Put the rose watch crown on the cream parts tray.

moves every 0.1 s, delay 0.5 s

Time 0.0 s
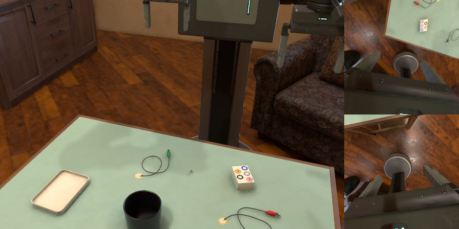C532 R498577498500600500403500525110e438500517 L579574417500600500403500525110e620499465

hold
B504500495
B513500482
B525499464
L496502497 B536498448
R495502497 B543498438
L495501498 B547497434
B547497432
B543497439
B535498450
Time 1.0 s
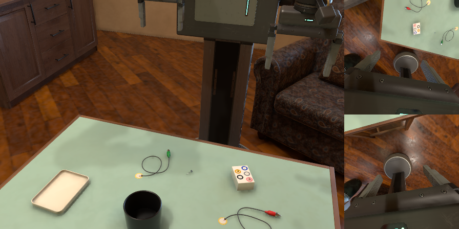C532 R492577497500600500405500532110e434500518 L566574410499600500405500532110e613498456

L502499501 B525499465
L503499501 B512499484
L505498502
R505498501 L506498502
hold
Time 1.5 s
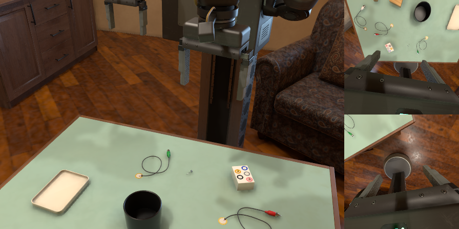C532 R466578492500600500415500553110e416500527 L518574390500600500415500553110e575499426

hold
hold
L499500500
hold
hold
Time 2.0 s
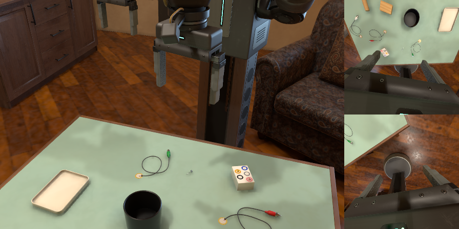C532 R462577492500600500418500557110e412500529 L510574388500600500418500557110e564499418

hold
hold
L504503500500501500484 B500500500
L510507500500501500468
L522517500500503500500
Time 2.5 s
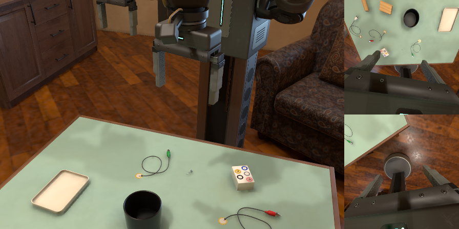C532 R461577492500600500418500557110e412500529 L509574388500600500418500557110e564499418

L533526500500506500463
L539534500500509500500
L540537500500511500475
L538540501500512500500e536518486
L534541501500512500481
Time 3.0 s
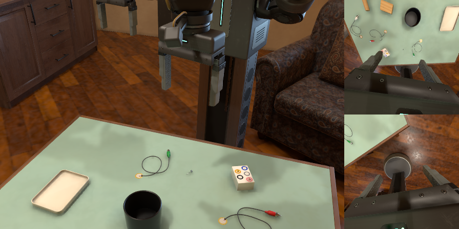C532 R461577492500600500418500557110e412500529 L512576388500600500418500558092e567499417

L531544502500512500500e529529485
L528547502501511500482e526532485
L524548502501508500500e521537485
L519547502500506500500e516539486
L513542503e510531490
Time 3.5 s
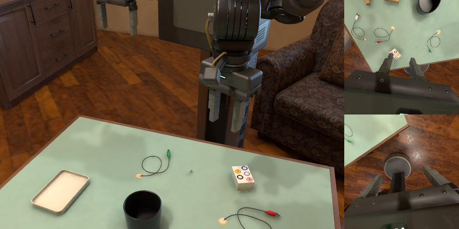C532 R461577492500600500418500557110e412500529 L531595388500600500430500571038e586507409

L507532502e503520494
L503520502
L501510501
hold
hold
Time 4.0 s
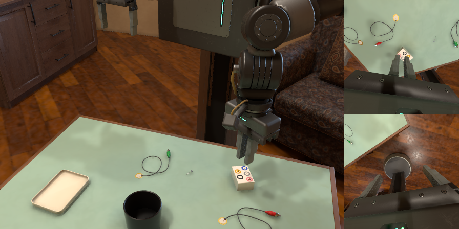C532 R461577492500600500418500557110e412500529 L544620389500600500442500582013e598524402

L500500500
hold
hold
L504504503
L508509506e508512498
L510516507e511519497
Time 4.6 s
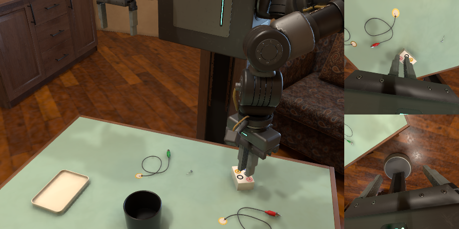C532 R461577492500600500418500557110e412500529 L545627390500600500442500582013e599530400

L509518505
L505516503
L502510502
L500505501
hold
L500501500
hold
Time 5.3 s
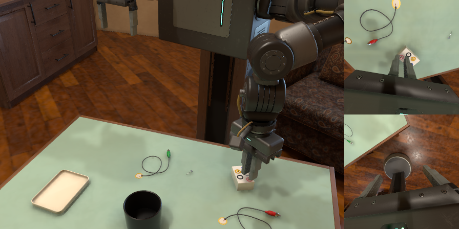C532 R461577492500600500418500557110e412500529 L549633392500600500442500582013e602536399

hold
L500500500500500500493
hold
hold
hold
hold
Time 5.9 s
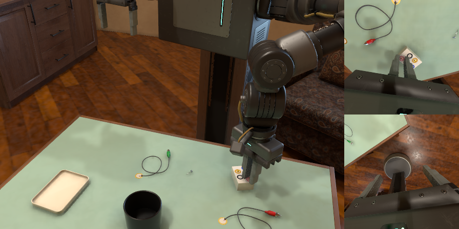C532 R461577492500600500418500557110e412500529 L549636393500600500442500582013e602538399

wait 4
L500498500
L500494500
L500489500
L500485500
L500485501
L500487501
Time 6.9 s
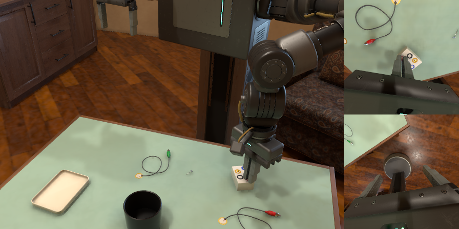C532 R461577492500600500418500557110e412500529 L549636393500600500442500582005e603538399

L500493500
hold
hold
L495497500
L488494500499500501500
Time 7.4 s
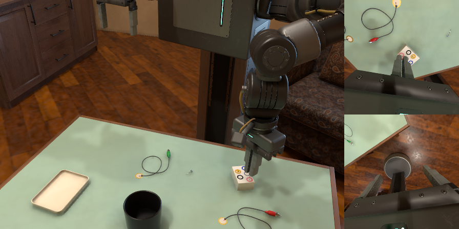C532 R461577492500600500418500557110e412500529 L549630393500600500442500582005e604535400

L473490499498501503500
L460487499497501505500
L450488499496500506500e467492499
L446490498495500506500e463493500
L445492498495500506500e461496501
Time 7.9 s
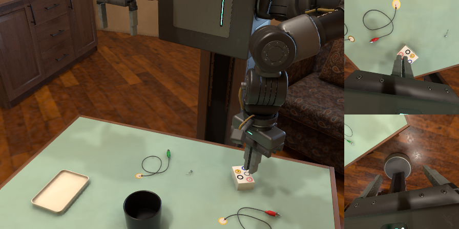C532 R461577492500600500418500557110e412500529 L548628393500600500442500582005e603534400

L444494498496500507500e461499502
L444496498496500507500
L443498498495500507500
L444500499495500507500
L444501498495500507500
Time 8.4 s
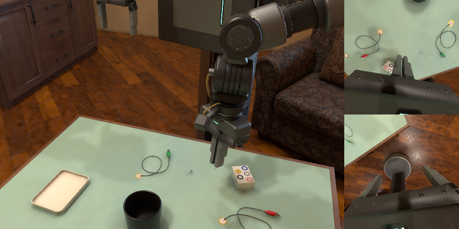C532 R461577492500600500418500557110e412500529 L525622391491599493443500582005e590530399

L444502498496500507500
L445503498496500506500e460508511
L446505498495500506500e458508514
L445507498495500507500e460511515
L446509498495500507500
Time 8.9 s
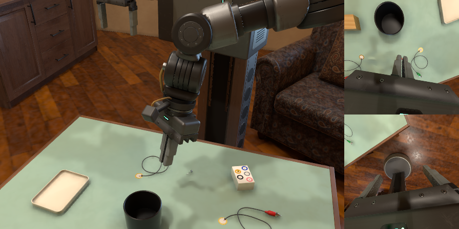C532 R461577492500600500418500557110e412500529 L496621390480597486443500582005e569532401

L445510498495500506500
L447513498496500506500
L448515498496500506500
L455517498496500505500
L463516498496500504500
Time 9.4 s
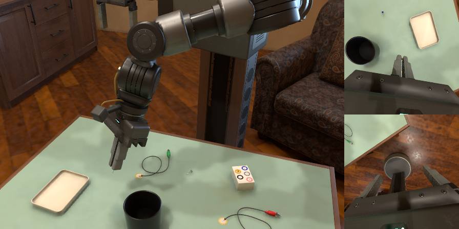C532 R461577492500600500418500557110e412500529 L467624389469593479442500582005e548537407

L476512498497500503500
L488507498
hold
L499501499500500501500
hold
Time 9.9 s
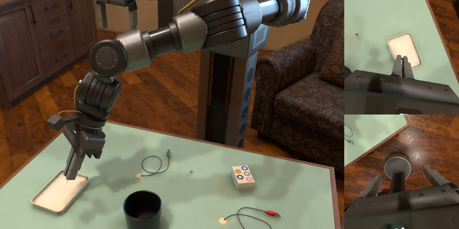C532 R461577492500600500418500557110e412500529 L441631388461588473443500582005e527549418

hold
L501502500
L502505501
L504508503
L505510504
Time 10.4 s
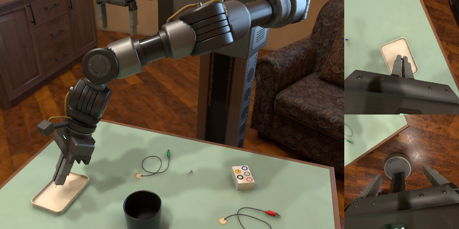C532 R461577492500600500418500557110e412500529 L436634388459587472443500582005e521554423

L506509504
L506508504e505499496
L504505502
L502503501
hold
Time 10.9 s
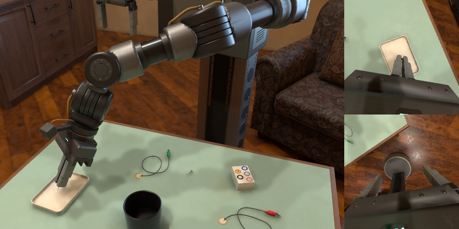C532 R461577492500600500418500557110e412500529 L437636388459587471443500582005e522555423

hold
L500501500
hold
L500500500500500500515
L500500500
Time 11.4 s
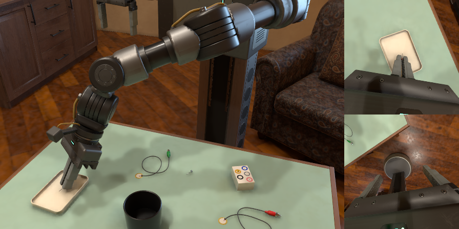C532 R461577492500600500418500557110e412500529 L439639390459587471443500582005e523556421

hold
hold
L500499500
L500495500
L500488501500500500518
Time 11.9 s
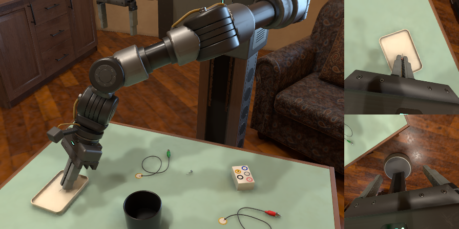C532 R461577492500600500418500557110e412500529 L439639390459587471443500582005e523556421

L502475501
L504463502500500500516
L506457504
L507460505e509470496
L506471504e507476498
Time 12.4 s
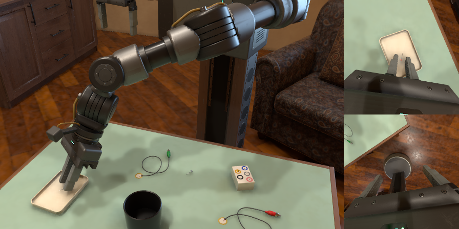C532 R461577492500600500418500557110e412500529 L439638389459587471443500582027e523555421

L504483502
L502493501
hold
hold
hold
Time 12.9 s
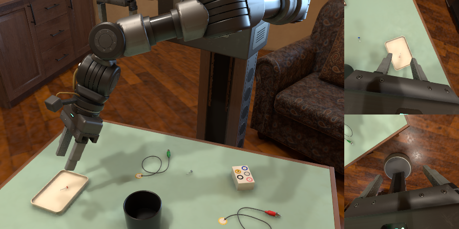C532 R461577492500600500418500557110e412500529 L441620391459587471443500582050e528543418

hold
hold
hold
hold
hold
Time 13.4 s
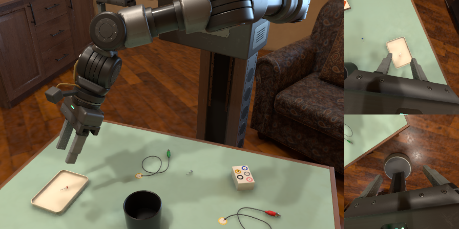C532 R461577492500600500418500557110e412500529 L442617392459587471442500582050e529539418

hold
hold
hold
hold
hold
